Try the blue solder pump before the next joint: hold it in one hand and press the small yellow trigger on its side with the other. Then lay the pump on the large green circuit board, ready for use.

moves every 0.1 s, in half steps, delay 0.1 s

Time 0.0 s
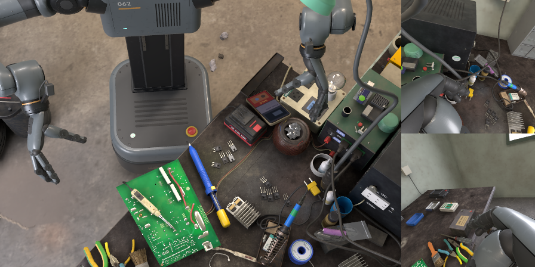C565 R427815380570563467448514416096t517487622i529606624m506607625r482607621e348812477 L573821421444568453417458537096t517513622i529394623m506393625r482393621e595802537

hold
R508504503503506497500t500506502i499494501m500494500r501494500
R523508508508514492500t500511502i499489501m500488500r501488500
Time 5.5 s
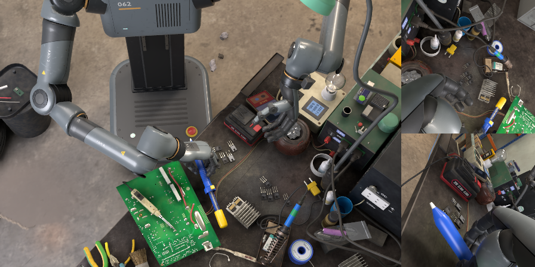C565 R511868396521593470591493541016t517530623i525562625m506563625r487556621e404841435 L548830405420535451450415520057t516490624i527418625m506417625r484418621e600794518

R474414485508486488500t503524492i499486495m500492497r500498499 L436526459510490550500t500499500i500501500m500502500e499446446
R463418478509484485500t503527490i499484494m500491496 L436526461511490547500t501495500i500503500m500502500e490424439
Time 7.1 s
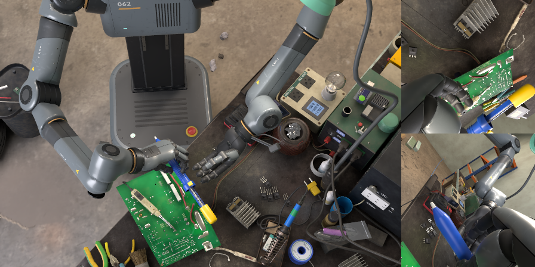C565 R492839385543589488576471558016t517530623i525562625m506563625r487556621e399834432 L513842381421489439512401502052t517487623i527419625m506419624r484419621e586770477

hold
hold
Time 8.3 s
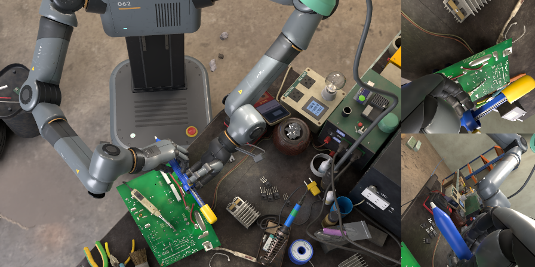C565 R492839386543589488576471558016t517530623i525562625m506563625r487556621e399834432 L504843372425490435514401500038t517480624i526427625m506426624r485427621e578768467

Lt500501500i500499500m500504500r500505500
Ri499484494m500490495 L500500500i500499500m500504500r500505500
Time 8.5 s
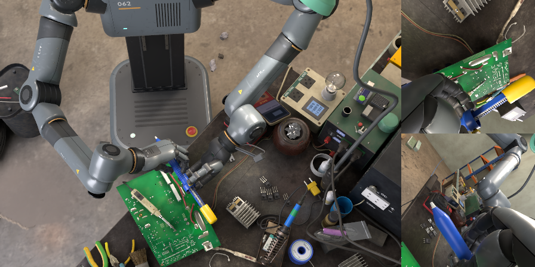C565 R492839386543589488576471558016t517530623i525562625m506563625r487556621e399834432 L504843372425490435514401500036t517480624i526427625m506429624r485430621e578768467

Lm500504501r500505500
Lm500504500r500501500
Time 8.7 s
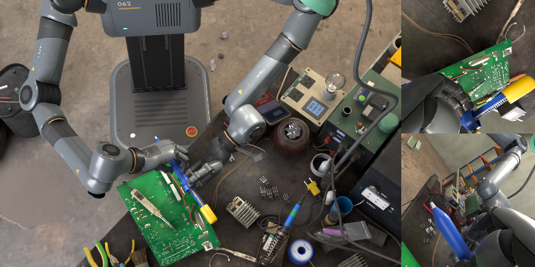C565 R492839386543589488576471558016t517530623i525562625m506562624r487556621e399834432 L504843372425490435514401500037t517481624i526426625m506431624r486433621e578768467

Lm500505500
Lt501494499i500503499m500501499r500502499
Lt501483497i499509498m500504498r500503499
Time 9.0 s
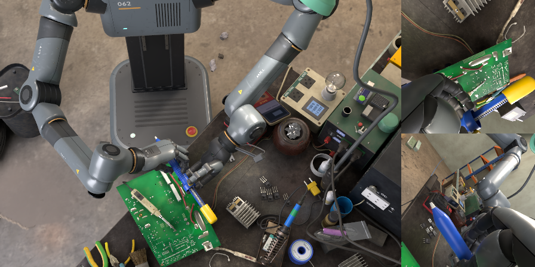C565 R492839386543589488576471558016t517530623i525562625m506562624r487556621e399834432 L504843372425490435514401500036t517482624i526427625m506433625r486432621e578768467

Lt502473493i499514497m500507497r500504499
Lt502472492i499514497m500509497r500505499
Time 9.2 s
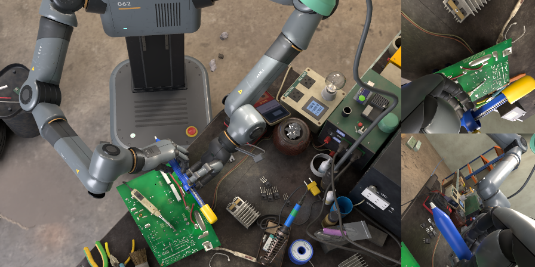C565 R492839386543589488576471558016t517530623i525562625m506562624r487556621e399834432 L504843372425490435514401500032t517479623i526429624m506432624r486433621e578768467

Lt502476493
Lt502483496i499510498m500507498r500504499
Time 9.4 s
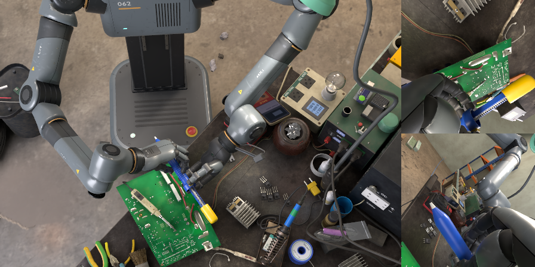C565 R492839386543589488576471558016t517530623i525562625m506562624r487557621e399834432 L504843372425490435514401500029t516477623i526430624m506433624r486433621e578768467

Lr500504499
Lt501487497i499508498m500505498r500503499
Lt500495499i500503499m500502499r500501500
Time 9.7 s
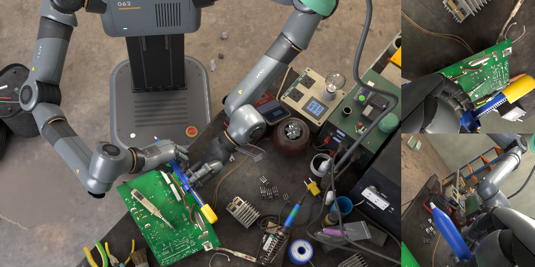C565 R492839386543589488576471558016t517530623i525562625m506562624r487556621e399834432 L504843372425490435514401500030t516478623i526429624m506433624r486433621e578768467

Lt500499500i500499500m500499500r500499500
Lt500499500i500499500m500499500r500499500
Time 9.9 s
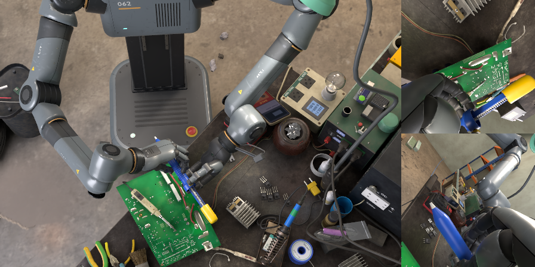C565 R492839386543589488576471558016t517530623i525562625m506562624r487556621e399834432 L504843372425490435514401500034t516480623i526428624m506432624r486432621e578768467

Lt500500499i500499500m500498500r500498500
Lt500501500i500498500m500498500r500498500
Lt500504500i501495500m500493500r499493500
Lt500509500i501490500m500489500r499489500
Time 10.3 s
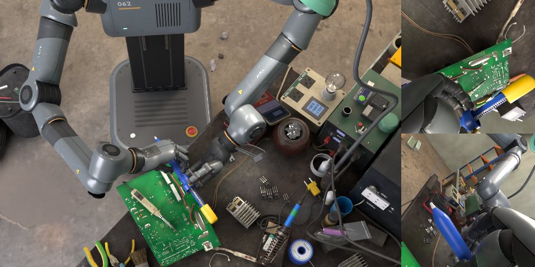C565 R492840386543589488576471558016t517530623i525562625m506562624r487556621e399834432 L504843372425490435514401500037t516481623i526426624m506430624r485430621e578768467

Lt501507500i501493500m500490500r499490500
Lt501504500i500497500
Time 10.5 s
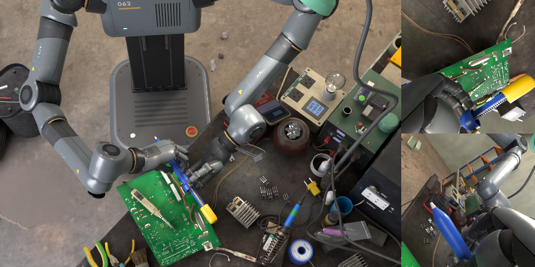C565 R492840386543589488576471558016t517530623i525562625m506562624r487556621e399834432 L504843372425490435514401500048t516486623i527420624m506422624r485423621e578768467

Lm500498500
hold
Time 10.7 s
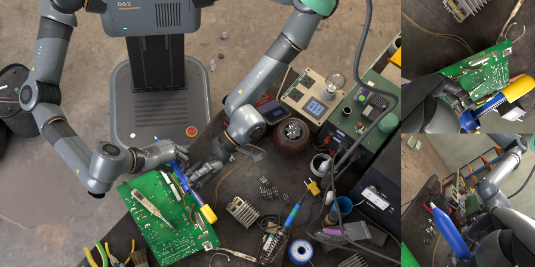C565 R492839386543589488576471558016t517530623i525562625m506562624r487556621e399834432 L504843372425490435514401500053t517488623i527419624m506419624r484419621e578768467

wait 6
L503500501
L513502512
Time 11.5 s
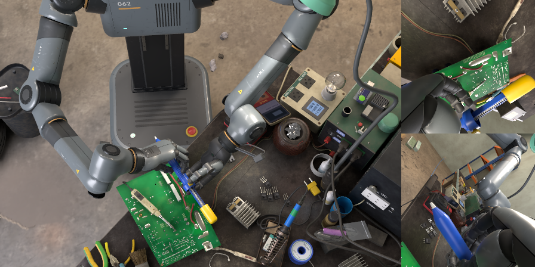C565 R492839386543589488576471558016t517530623i525562625m506562624r487556621e399834432 L504843372425490435514401500053t517488623i527419624m506419624r484419621e578768467

R499500498 L527502524
R492508497 L542496535
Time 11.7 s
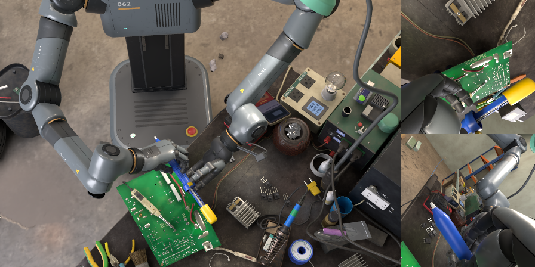C565 R492840385543589488576471558016t517530623i525562625m506562624r487556621e399834432 L507844375425490435514401500053t517488623i527419624m506419624r484419621e580768469

R484516493498500501500 L552490543
R471528486493500503500 L551480546
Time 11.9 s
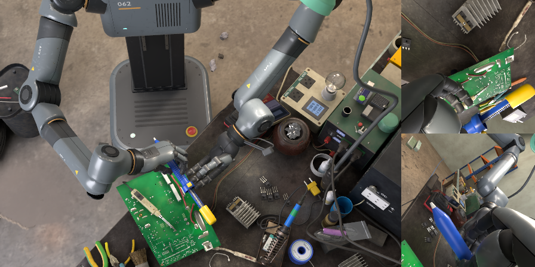C565 R490841384543589487576471558016t517530623i525562625m506562624r487556621e398835432 L513843380425490435514401500053t517488623i527419624m506419624r484419621e583767475

R463536483485498506500 L545472540
R455550480480498508500 L532474530
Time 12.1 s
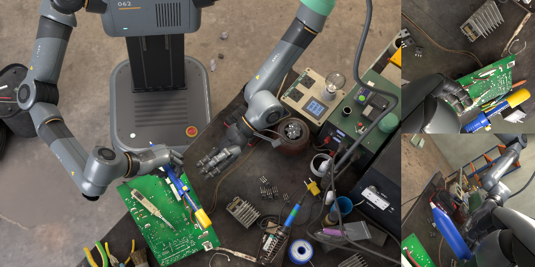C565 R486845382541589483576476560016t517530623i525562625m506562624r487556621e396835433 L518840384425490435514401500053t517488623i527419624m506419624r484419621e586765482

R455558480476498510500 L522480521
R463560485478496509500t503521493i499488496m500492496 L513488510
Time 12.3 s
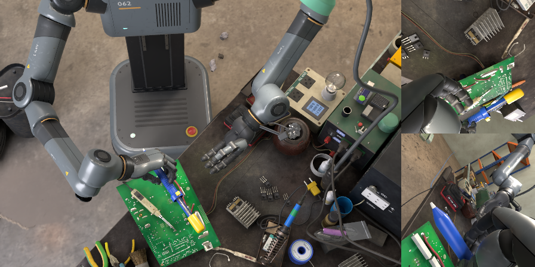C565 R481852380538589475577484562016t517530623i525562625m506562624r487556621e392836436 L520837387425490435514401500053t517488623i527419624m506419624r484419621e587764486

R479556491483496507500t503519494i499489497
R490546496492500506500r500498499
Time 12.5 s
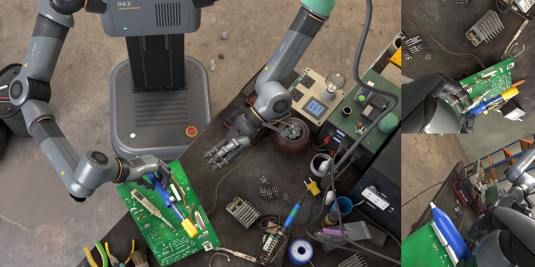C565 R478858378536588470576491564016t517530624i525562625m506562624r487556621e390837437 L521837387425490435514401500053t517488623i527419624m506419624r484419621e587764486

R497532499m500493497e502516510
R498516501498500501500
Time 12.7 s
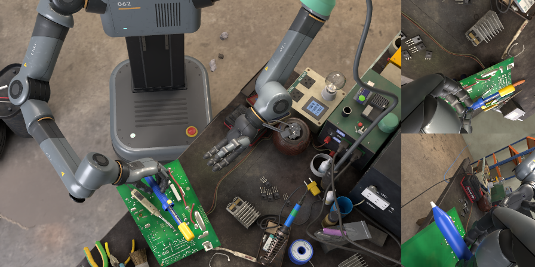C565 R478862378535588469577492564016t518530624i525563625m506562624r487556621e391839438 L521837387425490435514401500053t517488623i527419624m506419624r484419621e587764486

L498498501
hold
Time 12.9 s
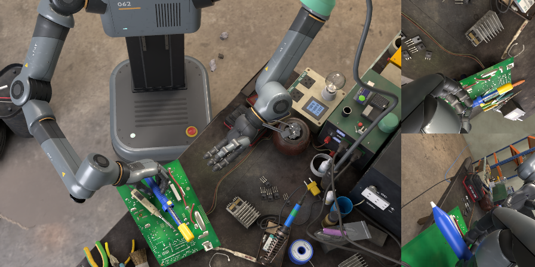C565 R478863378535588468576493564016t518530624i525563625m506562624r487556621e391840439 L521837387425490435514401500053t517488623i527419624m506419624r484419621e587764486

hold
R503502501502498499500
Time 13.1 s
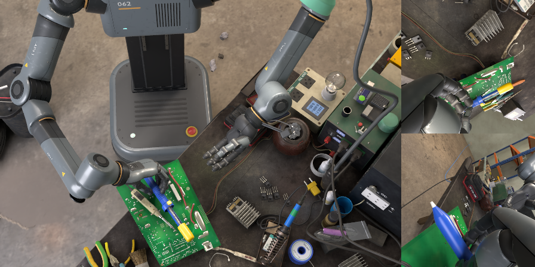C565 R478863378535588468576493564016t518530624i525563625m506562624r487556621e391839439 L521837387425490435514401500053t517488623i527419624m506419624r484419621e587764486

R503506503503494501500
R503508503503492501500
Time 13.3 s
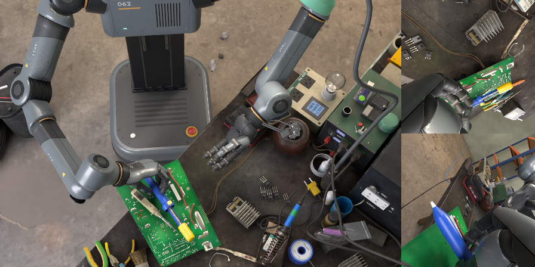C565 R478863379535589470575492566016t518530624i525563625m506562624r487556621e391839438 L521837387425490435514401500053t517488623i527419624m506419624r484419621e587764486

R503508501503492501500
R503510501503492503500 L500500500
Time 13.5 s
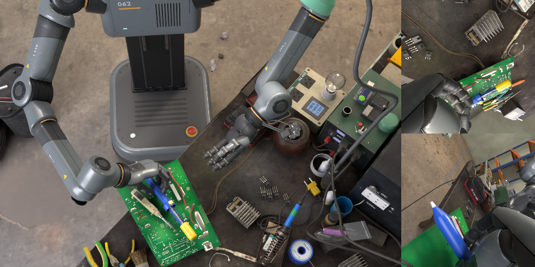C565 R479864379536589472573492568016t518530624i525563625m506562624r487556621e392839438 L521837387425490435514401500053t517488623i527419624m506419624r484419621e587764486

R503514501503494501500t501515496i499491497m500495498
R500514500t500505499i500497499m500498499r500499500
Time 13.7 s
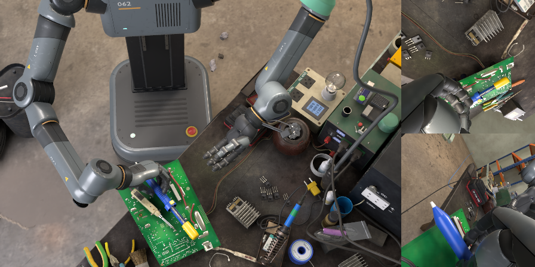C565 R479866379536590474571491570016t518529624i525563625m506562624r487556621e394839437 L521837387425490435514401500053t517488623i527419624m506419624r484419621e587764486

R498510501t500499500i500501500m500501500r500501500
R498506501t500499500i500502500r500502500
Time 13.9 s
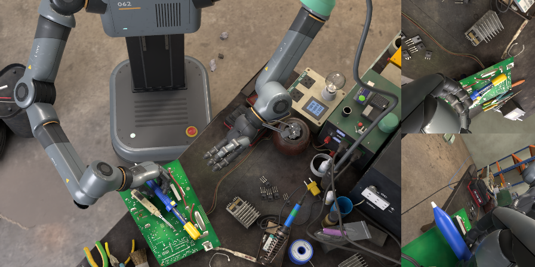C565 R479867379536590474571491570018t518528624i525563625m506563624r487555621e394839437 L521837387425490435514401500053t517488623i527419624m506419624r484419621e587764486

Rt500499500i500502500m500502500r500503500
Rt500498500i500502500m500502500r500503500
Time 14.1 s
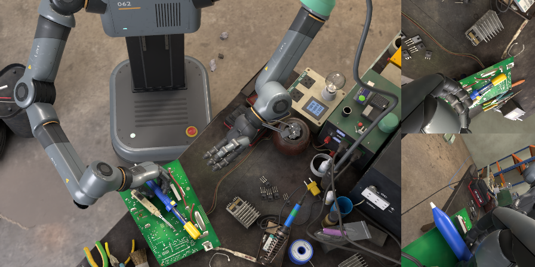C565 R479868379536590474571491570020t518527624i525565625m506564624r487557621e394840437 L521837387425490435514401500053t517488623i527419624m506419624r484419621e587764486

Rt500495500i501507500m500506500r499507500
Ri501508499r499512500
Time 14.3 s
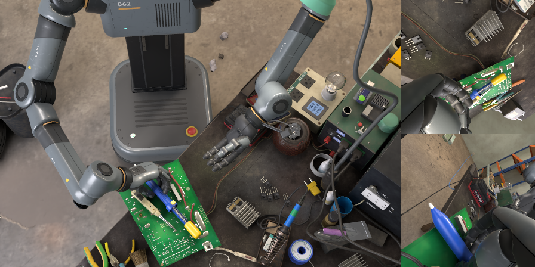C565 R479868379536590474571491570024t517525624i525566625m506566624r486560621e394840437 L521837387425490435514401500053t517488623i527419624m506419624r484419621e587764486

Rt500498499r499509500
Rr499506500
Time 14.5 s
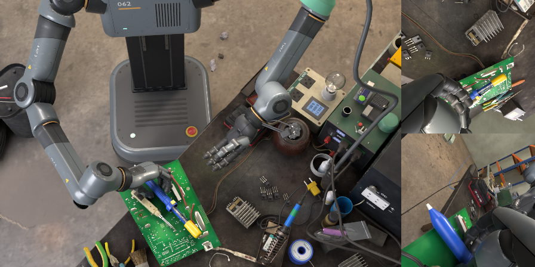C565 R479867379536590474571491570030t517523624i526569624m506569624r486568621e394840437 L521837387425490435514401500053t517488623i527419624m506419624r484419621e587764486

Rt499500500i500504500
R501496502
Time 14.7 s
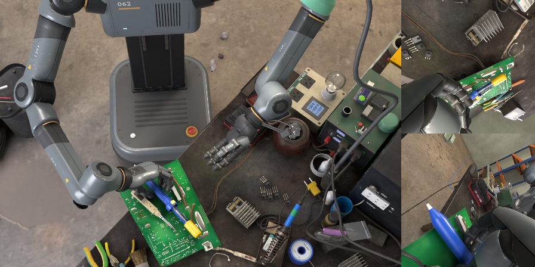C565 R479867379536590474571491570030t517523623i526570624m506570624r485569621e394840437 L521837387425490435514401500053t517488623i527419624m506419624r484419621e587764486

R500482504i500504501r500501500
R496464506i500500501
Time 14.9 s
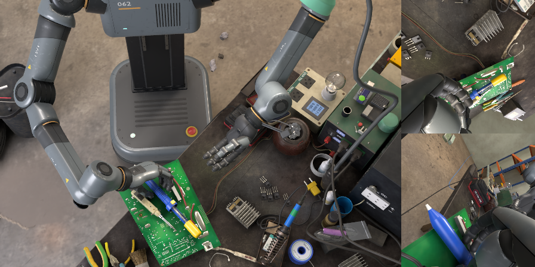C565 R479866379536590474571491570032t517523624i526573624m506570624r485570621e393839437 L521837387425490435514401500053t517488623i527419624m506419624r484419621e587764486

R492446508i500498500
R489428509t500496500i500502500m500505500r500505500
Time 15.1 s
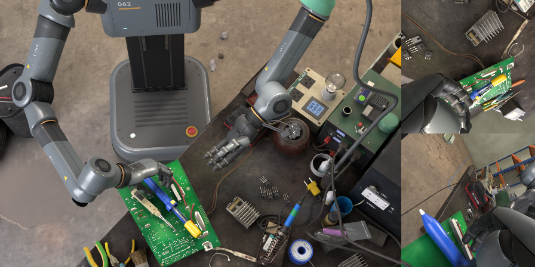C565 R478860380536590474571491570032t517523624i526572625m506570624r485570621e392837437 L521837387425490435514401500053t517488623i527419624m506419624r484419621e587764486

R485412511t500490500i501508500m500511500r499510500
R481410512t500486500i501513500m500514500r499512500
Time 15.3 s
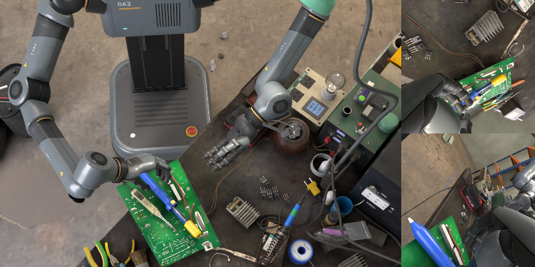C565 R476851381536590474571492570039t517519624i526575625m506575624r485575621e390834435 L521837387425490435514401500053t517488623i527419624m506419624r484419621e587764486

R480416510r499510500
R482430509
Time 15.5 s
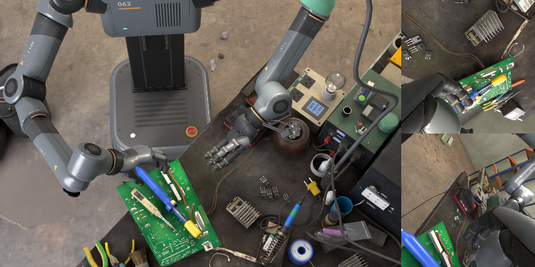C565 R474841383536590474571492570056t517511624i527583625m506583624r484582621e388831434 L521837387425490435514401500053t517488623i527419624m506419624r484419621e587764486

R486448508
R492468506
